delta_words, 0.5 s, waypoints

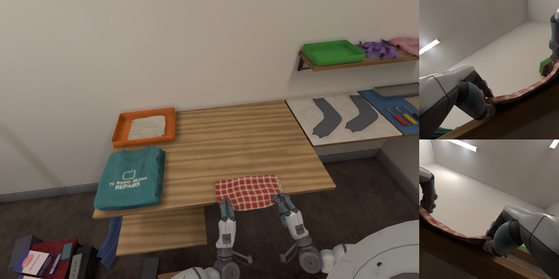R 240 867 481, -32 8 94, -4 -100 8, 0, tips 22 45 154, 30 63 155, 6 62 154. L 19 865 464, -2 9 100, 0 100 -9, 7, tips 21 -40 154, 30 -68 155, 6 -66 155. Base. Camera 1660, -5 71 71, 100 6 0

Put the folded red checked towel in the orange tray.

R right 0t504541480i498472486m501488493 L down 2 close 7t500490500i500507499m500505499 B500500500
